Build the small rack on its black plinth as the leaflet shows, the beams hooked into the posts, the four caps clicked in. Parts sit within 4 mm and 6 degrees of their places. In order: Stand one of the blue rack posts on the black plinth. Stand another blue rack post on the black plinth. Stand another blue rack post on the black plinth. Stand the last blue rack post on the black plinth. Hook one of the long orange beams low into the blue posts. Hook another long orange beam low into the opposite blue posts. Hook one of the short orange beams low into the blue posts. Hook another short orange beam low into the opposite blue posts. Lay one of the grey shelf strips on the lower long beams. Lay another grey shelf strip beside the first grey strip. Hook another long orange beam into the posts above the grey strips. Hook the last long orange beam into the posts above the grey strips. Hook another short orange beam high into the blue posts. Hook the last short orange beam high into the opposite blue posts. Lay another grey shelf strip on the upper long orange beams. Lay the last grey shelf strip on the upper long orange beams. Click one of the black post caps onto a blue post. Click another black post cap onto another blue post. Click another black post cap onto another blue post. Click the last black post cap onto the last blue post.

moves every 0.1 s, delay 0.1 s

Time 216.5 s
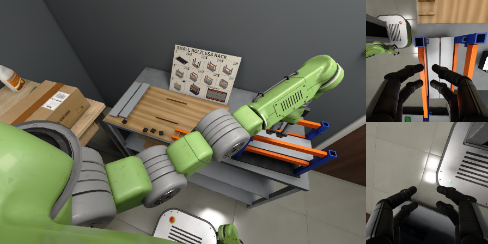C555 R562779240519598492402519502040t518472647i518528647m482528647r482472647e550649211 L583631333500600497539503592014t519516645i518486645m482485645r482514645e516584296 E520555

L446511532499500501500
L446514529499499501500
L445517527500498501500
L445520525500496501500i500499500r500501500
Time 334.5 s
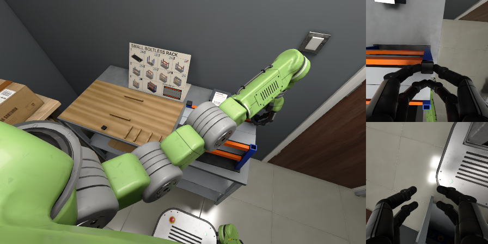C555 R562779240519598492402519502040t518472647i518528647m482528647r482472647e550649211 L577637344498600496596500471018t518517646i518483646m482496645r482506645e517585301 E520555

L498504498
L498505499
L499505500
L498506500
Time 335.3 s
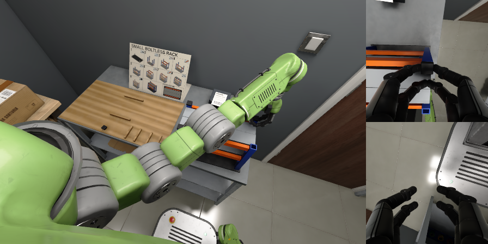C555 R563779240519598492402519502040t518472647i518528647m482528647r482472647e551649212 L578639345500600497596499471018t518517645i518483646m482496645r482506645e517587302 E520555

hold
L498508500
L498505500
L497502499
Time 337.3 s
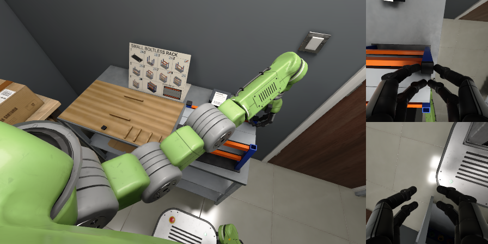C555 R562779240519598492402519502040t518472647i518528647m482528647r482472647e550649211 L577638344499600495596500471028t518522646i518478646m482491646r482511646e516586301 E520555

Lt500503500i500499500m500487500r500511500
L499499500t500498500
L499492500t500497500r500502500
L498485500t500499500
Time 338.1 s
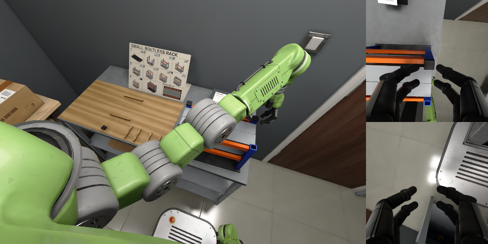C555 R562779240519598492402519502040t518472647i518528647m482528647r482472647e550649211 L575631347499600495596500472026t518523646i518480646m482481645r482519645e515581303 E520555

L463504534499491500500t500502501i500495501m500495502r500505502
L457505539500490500500
L452506538500489500500r500506502
L450506535500489500500m500497500
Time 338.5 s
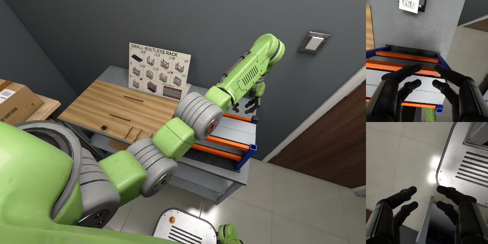C555 R562779240519598492402519502040t518472647i518528647m482528647r482472647e550649211 L559633362500600494599499486029t518523647i518478646m482478647r482522647e505584310 E520555

L448506532500489501500
L446506530500489501500
L445506527500490500500
L444507525500490500500
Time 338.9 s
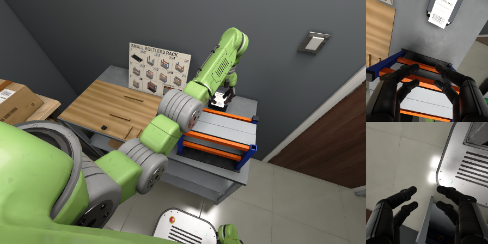C555 R562779240519598492402519502040t518472647i518528647m482528647r482472647e551649211 L536636376501600494600500503031t518524647i518477646m482476646r482524647e493587316 E520555

L443508522501489501500
L442509519501489501500
L441509516500489501500
L440509513500489501500
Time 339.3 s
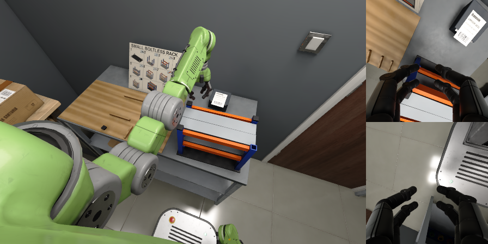C555 R563779239519598492402519502040t518472647i518528647m482528647r482472647e551649210 L511640386502600495598499519031t518524647i518477646m482476646r482524647e481591319 E520555

L440510510501489502500
L440511508501489502500
L440511505500489501500
L440512502500489501500
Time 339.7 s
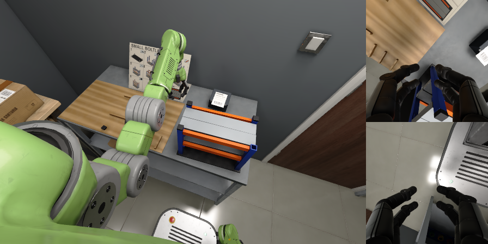C555 R563779240519598492402519502040t518472647i518528647m482528647r482472647e551649211 L485645391501600495593501536031t518524647i518477646m482476646r482524647e468595318 E520555

L440513500501489501500
L440513498501489501500
L441514495501489501500
L441515493501489502500
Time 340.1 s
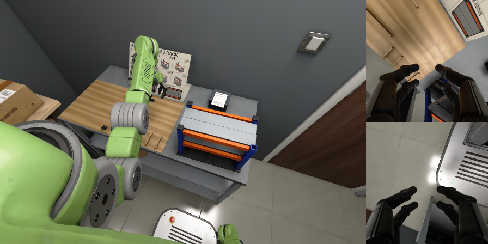C555 R563779240519598492402519502040t518472647i518528647m482528647r482472647e551649211 L459651391501600496586501551031t518524647i518477646m482476646r482524647e457600316 E520555

L441517491500488502500
L442517489500488501500
L444519487501489501500
L444519486501489501500
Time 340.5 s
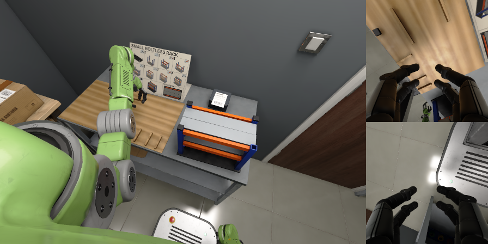C555 R563779240519598492402519502040t518472647i518528647m482528647r482472647e551649211 L433659387501600497576501565031t518524647i518477646m482476646r482524647e446606313 E520555

L445520484501488501500
L446521483501488501500
L448523482501489501500
L451521482501489501500
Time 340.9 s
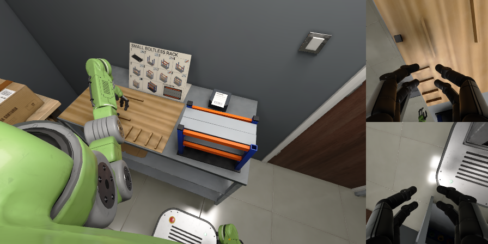C555 R563779240519598492402519502040t518472647i518528647m482528647r482472647e551649211 L409668380501600498563501578031t518524647i518477646m482476646r482524647e436610310 E520555

L457519483501490501500
L463518485501492501500
L472517488501494501500
L481516492501495501500
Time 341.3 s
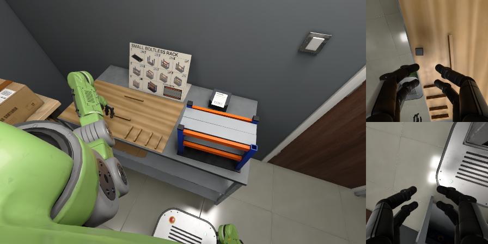C555 R563779240519598492402519502040t518472647i518528647m482528647r482472647e551649211 L391678374501600499552500586031t518524647i518477646m482476646r482524647e428613308 E520555

L491515495
L498511498
L501506499
hold
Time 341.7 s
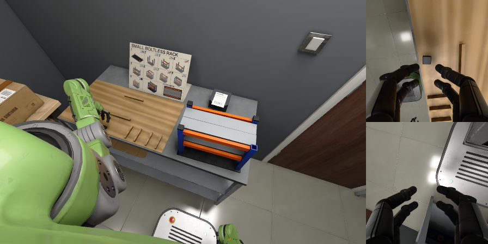C555 R563779240519598492402519502040t518472647i518528647m482528647r482472647e551649211 L387684372501600499549500587031t518524647i518477646m482476646r482524647e427614307 E520555

hold
hold
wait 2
L502499498
L503499498
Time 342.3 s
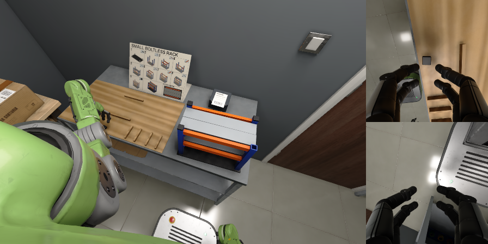C555 R563779240519598492402519502040t518472647i518528647m482528647r482472647e551649211 L387684373500600500549500587031t518524647i518477646m482476646r482524647e427615307 E520555

hold
hold
hold
hold
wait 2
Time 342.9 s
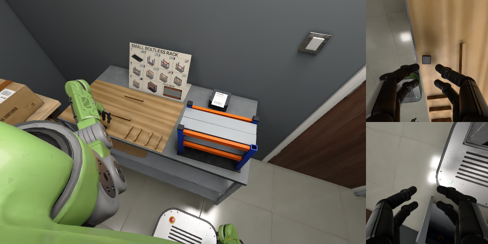C555 R563779240519598492402519502040t518472647i518528647m482528647r482472647e551649211 L388684372500600499549500587031t518524647i518477646m482476646r482524647e428615307 E520555

L500505499
L500512499501500500500
L500516498
L500517498
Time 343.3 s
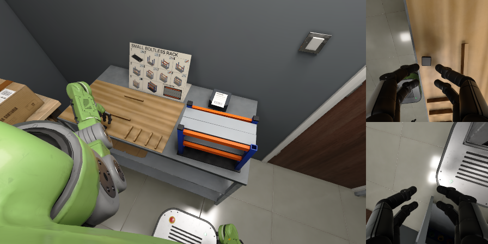C555 R563779240519598492402519502040t518472647i518528647m482528647r482472647e551649211 L387689372500600500549500587031t518524647i518477646m482476646r482524647e427616307 E520555

L500516498
L500515499
L500512499
L500508499
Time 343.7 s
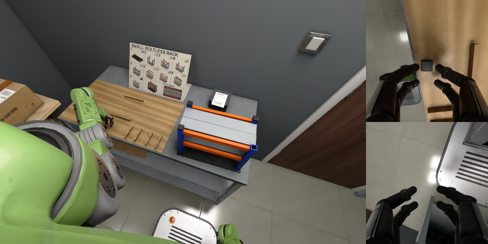C555 R563779240519598492402519502040t518472647i518528647m482528647r482472647e551649211 L387696372501600500549500587031t518524647i518477646m482476646r482524647e427617308 E520555

L501504499
L501501498
hold
hold
Lt500497500i500502500m500502500r500497500
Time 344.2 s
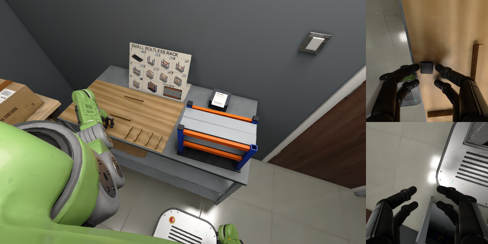C555 R563779240519598492402519502040t518472647i518528647m482528647r482472647e551649211 L387697372500600500549500587031t518524647i518477646m482476646r482524647e427618308 E520555

Lt500495500i500505500m500505500r500494500
Lt500495500
Lt500495500i500505500m500505500r500494500
Lt500495500i500505500m500505500r500494500
Lt500500499i500499500m500505500r500494500
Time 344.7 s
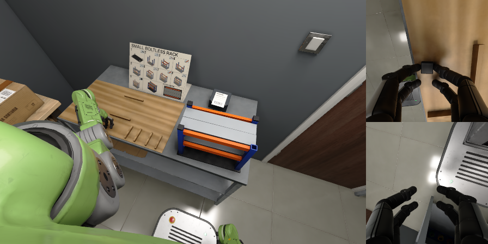C555 R563779240519598492402519502040t518472647i518528647m482528647r482472647e551649211 L387697372500600500549500587022t518519647i518480647m482481646r482518647e427618308 E520555

Lt500501499m500505500r500494499
Li500500499m500505500r500494499
Lm500505500r500494500
Lm500505500
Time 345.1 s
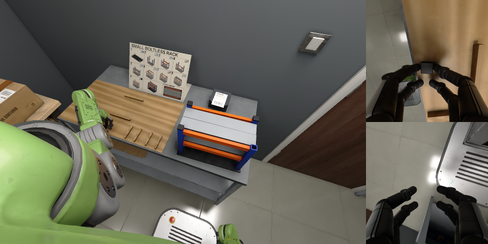C555 R563779240519598492402519502040t518472647i518528647m482528647r482472647e551649211 L387697372500600500549500587024t518520646i518480647m482487647r482511646e427618308 E520555

Lt500501500m500505500r500496500
Lm500505500r500495500
Lm500505500
Lt500495499i500507498m500506497r500493497
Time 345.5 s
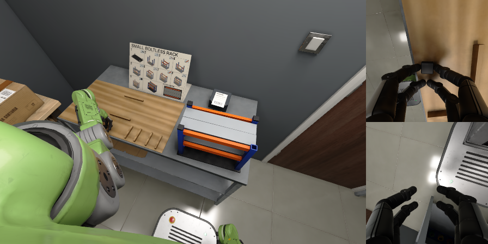C555 R563779240519598492402519502040t518472647i518528647m482528647r482472647e551649211 L387697372500600500549500587025t518521646i518480646m482492647r482506647e427618308 E520555

Lt500484494i500522491m500521488r500479487
Lt500499500i500500501m500503499r500498499
Lt500491497i500513496m500516493r500485493
Lt500481492i500527487m500529483r500472483
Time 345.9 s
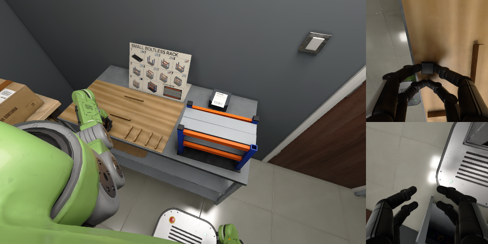C555 R563779240519598492402519502040t518472647i518528647m482528647r482472647e551649211 L387697372500600500549500587021t518519646i518482646m482493646r482505646e427618308 E520555

L501498499t500474487i500538478m500538473r500462472
L501493499
L500486499t500474487r500462473
L500479499
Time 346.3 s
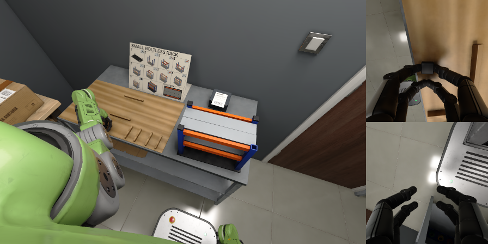C555 R563779240519598492402519502040t518472647i518528647m482528647r482472647e551649211 L387695372500600500549500587018t518518646i518483646m482495646r482504646e427617307 E520555

L502474499
L507469500500501500500
L515464503500504500500
L530464508499509500500
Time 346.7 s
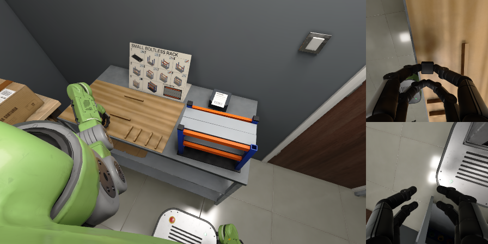C555 R563779240519598492402519502040t518472647i518528647m482528647r482472647e551649211 L389683373500600501550499587018t518518646i518483646m482495646r482504646e430616306 E520555

L544467512499512500500
L553469513499514500500e523490502
L556470512499515500500e524489502
Re500500500 L557471510499515500500e524488502
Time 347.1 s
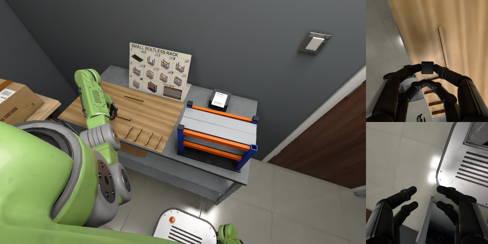C555 R563780240519598492402519502040t518472647i518528647m482528647r482472647e551649212 L408670378499600501565500576018t518518646i518483646m482495646r482504646e439613306 E520555

L557472508499514499500e523489502
L558471505499514499500e523488501
Re500500500 L558471503499514499500e523485501
L558472500499513499500
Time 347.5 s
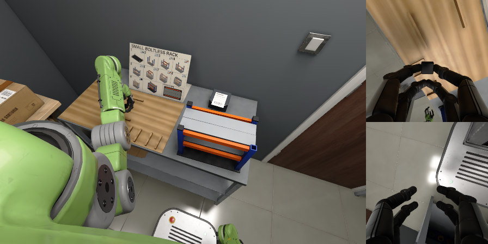C555 R563780240519598492402519502040t518472647i518528647m482528647r482472647e551649212 L432658381499600500580501561018t518518646i518483646m482495646r482504646e449608306 E520555

L558473498499512500500
L558473496499512500500
L559475493499512499500
L559475491499512499500
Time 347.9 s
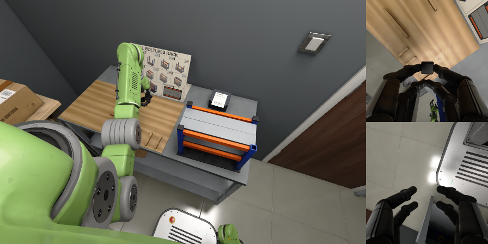C555 R563780240519598492402519502040t518472647i518528647m482528647r482472647e551649211 L457646381499600500589501545018t518518646i518483646m482495646r482504646e459601305 E520555

L558476489498511499500
L558477486498511500500
L558478483499510500500
L557480481499510499500
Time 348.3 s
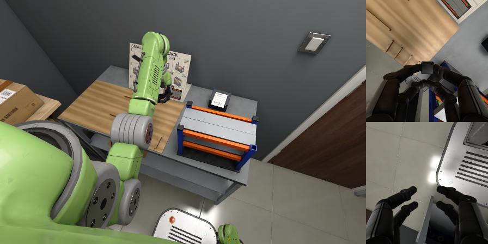C555 R563780240519598492402519502040t518472647i518528647m482528647r482472647e551649211 L482636376498600498596502529018t518518646i518483646m482495646r482504646e469594303 E520555

L556481479499509499500
L555483476499509500500
L555485473499509500500
L554487471499509499500
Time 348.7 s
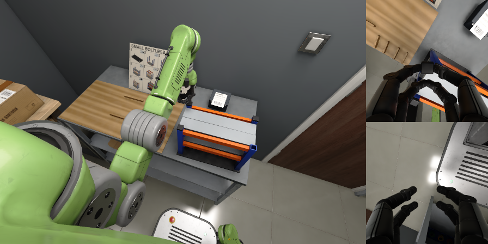C555 R563780240519598492402519502040t518472647i518528647m482528647r482472647e551649211 L507629366498600498599503516018t518518646i518483646m482495646r482504646e479588300 E520555

L553488469499508499500e522495491
L551492465499508500500e522498490
L550494463500509500500
L548496461500509499500
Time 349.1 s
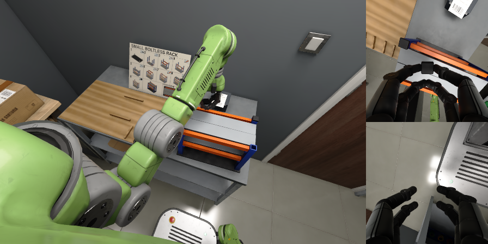C555 R563780240519598492402519502040t518472647i518528647m482528647r482472647e551649211 L530624352497600497600503503018t518518646i518483646m482495646r482504646e489586295 E520555

L546498458500509499500
L544500456500510499500
L541502455500510498500
L537504454500510498500
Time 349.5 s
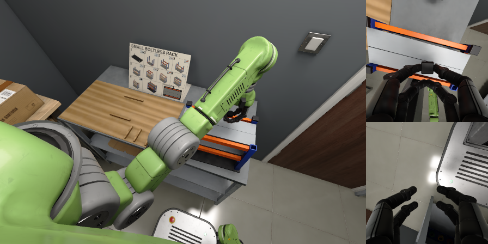C555 R562780240519598492402519502040t518472647i518528647m482528647r482472647e551649211 L551624334497600498599503488018t518518646i518483646m482495646r482504646e497587288 E520555

L533506455501509498500
L527506459501508498500
L521508465500508498500e507506486
L513513477500506498500e503507490
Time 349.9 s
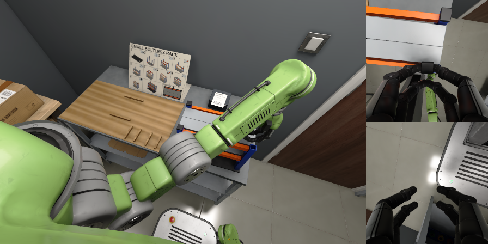C555 R562780240519598492402519502040t518472647i518528647m482528647r482472647e550649212 L565627316499600500597501475018t518518646i518483646m482495646r482504646e502591280 E520555

L506518487500503499500e500510494
L502517494e499510497
L500512498e498507499
L498507499
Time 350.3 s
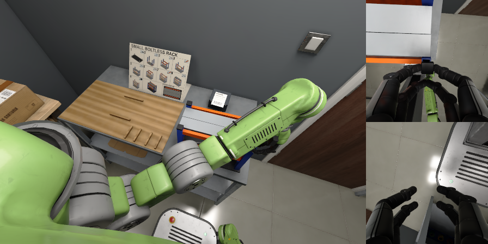C555 R562779240519598492402519502040t518472647i518528647m482528647r482472647e551649211 L568634311500600500596500471018t518518646i518483646m482495646r482504646e502594279 E520555

hold
hold
hold
hold
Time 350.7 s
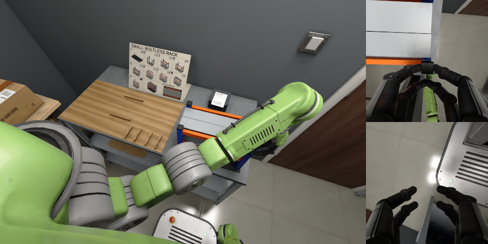C555 R562779240519598492402519502040t518472647i518528647m482528647r482472647e551649211 L568635311500600500596500471018t518518646i518483646m482495646r482504646e501595278 E520555

hold
L498499500
hold
hold
L498499499
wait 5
L498502500498500500500
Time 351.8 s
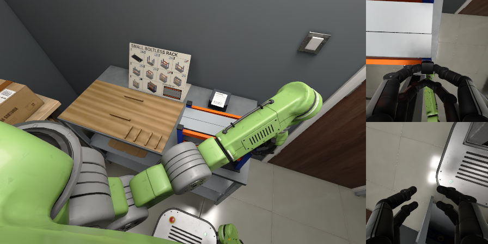C555 R562779240519598492402519502040t518472647i518528647m482528647r482472647e551649211 L568635311500600500596500471018t518518646i518483646m482495646r482504646e501595278 E520555

L497504500497500500500
L497505500498500500500
L498505500
L499505499
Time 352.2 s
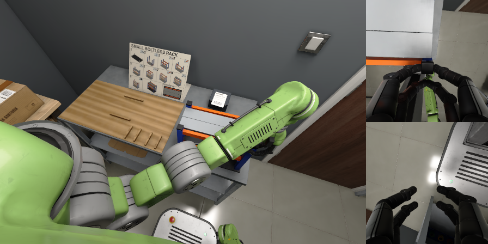C555 R562779240519598492402519502040t518472647i518528647m482528647r482472647e551649211 L567637311500600497596499471018t518518646i518483645m482495646r482504646e501596279 E520555

L499505499500500500500
L499505499e499499500
L498504500e499498499
L498507499e499501500
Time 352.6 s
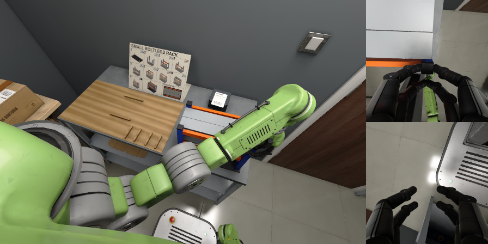C555 R563780240519598492402519502040t518472647i518528647m482528647r482472647e551649212 L567639311500600497596499471018t518517645i518483645m482495646r482504646e501596279 E520555

L498509499e499504500
L498510499e500506500
L498512500
L499512500
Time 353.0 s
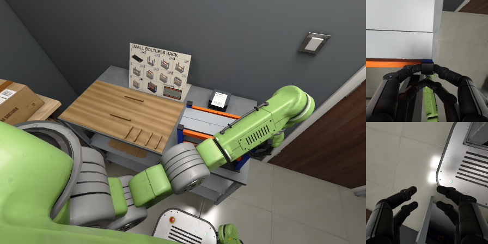C555 R563780240519598492402519502040t518472647i518528647m482528647r482472647e551649212 L568640311501600498596499471018t518517645i518483645m482495646r482504646e501597279 E520555

hold
L498508499
L498505500
L498502500
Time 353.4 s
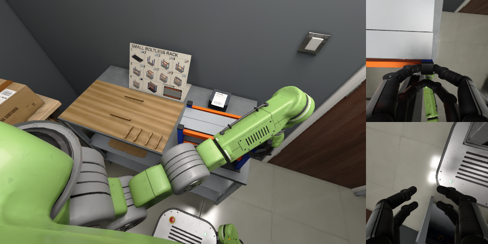C555 R563779240519598492402519502040t518472647i518528647m482528647r482472647e551649212 L568639311501600498596499471018t518517645i518483645m482495646r482504646e501597279 E520555

L498499500
L498497500
L499495499
hold
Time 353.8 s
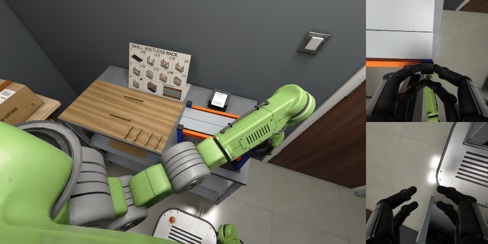C555 R562779240519598492402519502040t518472647i518528647m482528647r482472647e550649211 L567639311499600497596500471018t518517645i518483645m482495646r482504646e501595279 E520555

hold
L498496499
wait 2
L499498499
L499500499t500480491i500529486m500529482r500470481
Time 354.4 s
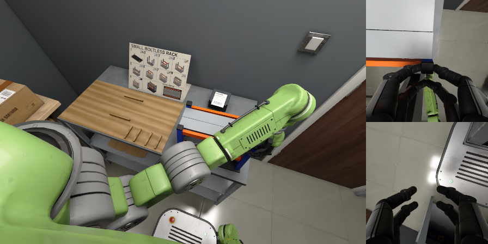C555 R562779240519598492402519502040t518472647i518528647m482528647r482472647e550649211 L567639311499600496596500471018t518517645i518483645m482495646r482504646e501595279 E520555

Lt500493498i500511497m500511495r500489495
Lt500501500i500499500m500499500r500501500
Lt500501500m500499500
Lt500502499i500499499m500499499r500501499
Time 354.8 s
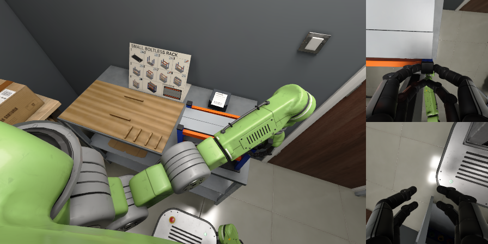C555 R563779240519598492402519502040t518472647i518528647m482528647r482472647e551649211 L567639311500600497596499471023t518519646i518481646m482492647r482506647e501595279 E520555

Lt500502499i500499499m500499499r500502499
L498500500t500506500i500495500m500494500r500506500
Lt500508501i500491501m500486500r500514500
Lt500506501i500492501m500485500r500517500
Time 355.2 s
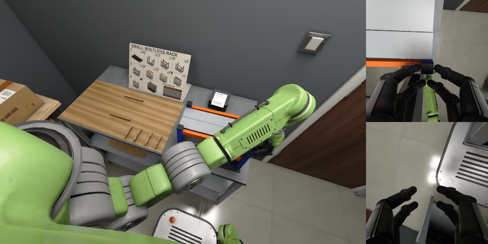C555 R562780240519598492402519502040t518472647i518528647m482528647r482472647e551649211 L567639311500600497596499471032t518525646i518477646m482487646r482511646e501595279 E520555

Lt500502501i500497501r500513500
L499499499t500498500i500501500m500494500
L499493499t500497500i500503500
L499485499
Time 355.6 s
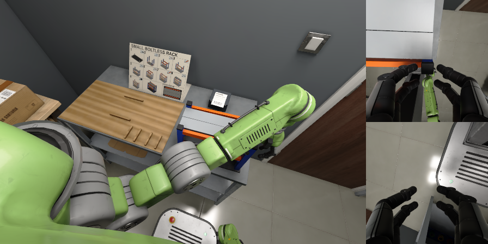C555 R562779240519598492402519502040t518472647i518528647m482528647r482472647e551649211 L567638311499600497596499471036t518526646i518474646m482476646r482524646e501595279 E520555

L499476499
L499470498t500503500i500497500m500496500r500504500
L501471493t500509500i500491500m500490500r500510500e504483499
L504476487t500515500i500486500m500485500r500515500e506488497
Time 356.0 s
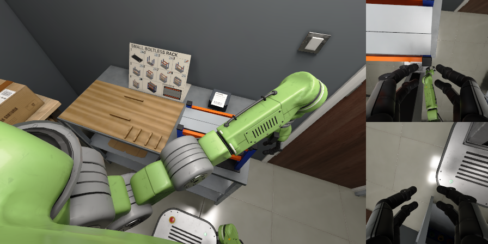C555 R563779240519598492402519502040t518472647i518528647m482528647r482472647e551649211 L568627310500600497596499471039t518528646i518472647m482473646r482527647e502587279 E520555

L509484477t500517500i500483500m500482500r500518500e508492493
L513492470t500518500i500481500m500481500r500519500
L513497470t500518500i500481500m500481500r500519500
L511498474t500514500i500484500m500485500r500515500
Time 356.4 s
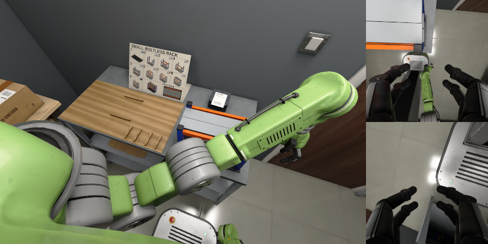C555 R562780240519598492402519502040t518472647i518528647m482528647r482472647e550649212 L573622299499600497596500471082t518549647i518452647m482451647r482548647e505586275 E520555

L508499481t500509500
L504500487
hold
L499499498
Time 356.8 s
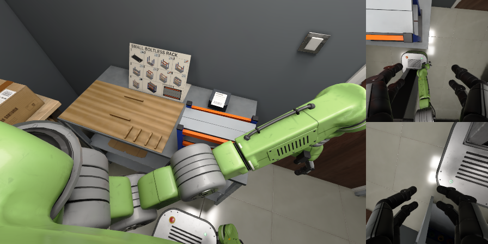C555 R562780240519598492402519502040t518472647i518528647m482528647r482472647e550649212 L576622293499600497596500471100t518558647i518442647m482443647r482557647e507586273 E520555

hold
hold
hold
hold
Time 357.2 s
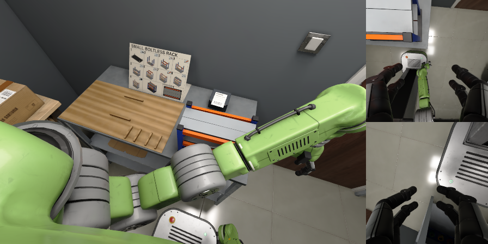C555 R562780240519598492402519502040t518472647i518528647m482528647r482472647e550649212 L576622293499600497596500471100t518558647i518442647m482443647r482557647e507586273 E520555

hold
hold
hold
